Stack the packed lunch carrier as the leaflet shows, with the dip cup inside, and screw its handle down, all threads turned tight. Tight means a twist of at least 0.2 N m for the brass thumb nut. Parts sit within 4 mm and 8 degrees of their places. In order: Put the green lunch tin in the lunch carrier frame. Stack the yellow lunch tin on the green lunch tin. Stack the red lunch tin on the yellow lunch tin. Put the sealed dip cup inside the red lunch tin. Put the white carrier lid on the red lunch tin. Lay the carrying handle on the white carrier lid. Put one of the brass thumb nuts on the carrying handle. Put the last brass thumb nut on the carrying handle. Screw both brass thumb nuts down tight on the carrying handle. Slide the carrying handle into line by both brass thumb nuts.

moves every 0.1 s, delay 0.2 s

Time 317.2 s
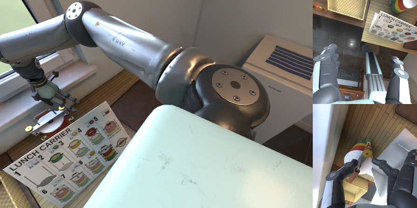C555 R381645353490599499599510488033t500474645i523601631m500525647r477603629e460549343 L391574244500600499550500587126t500576645i523426647m500426647r477426647e409490171 E440554

R488499482500496500500 B501502480
R488499483500496500500 B501502482
R489499484500497501500 B501502483
R491499485500497501500 B501502484
R492499487500497500500 B501502486
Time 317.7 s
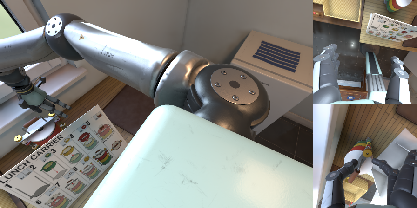C555 R372646343490599498599510497033t500473645i523601631m500525647r477603629e451551332 L391574244500600499550500587126t500576645i523426647m500426647r477426647e409490170 E440554

R493499488501497500500 B501501487
R495499488 B501501489
R497499490500498500500 B500501490
R497499492 B500501492
R498499493 B501501493
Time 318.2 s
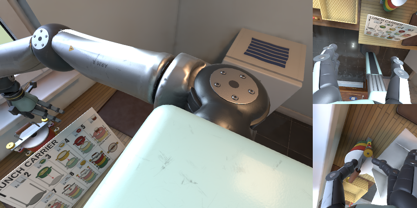C555 R368646336490599499599510501033t500473645i523601631m500525647r477603629e447553325 L391574244500600499550500587126t500576645i523426647m500426647r477426647e409490171 E440554

R500499495500499501500 B501501495
R501499497 B500500497
R502499499500499500500
hold
hold
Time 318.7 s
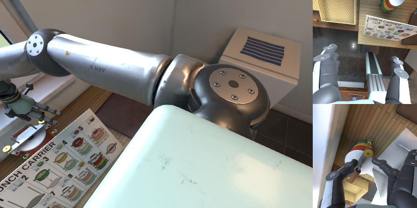C555 R366646334489599498599511503033t500473645i523601631m500525647r477603629e446554322 L391574244501600499550500587126t500576645i523426647m500426647r477426647e409490171 E440554

hold
hold
hold
R503498499e499504497 L502503500e499504503
Re499505498 L502507500e499509503
R503498500e499507498 L502511500e499513503
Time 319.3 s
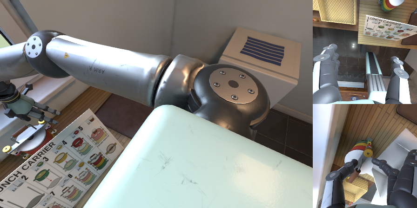C555 R365646333490599498599510504033t500473645i523601631m500525647r477603629e446554321 L391574244501600499550500587126t500576645i523426647m500426647r477426647e409490171 E440554

Re499508498 L502514500e499515503
Re499509498 L502516500e499517503
Re499509498 L501516500e499518503
Re499509497 L501514500e499516503
R503499500e499508496 L502511500e499512503
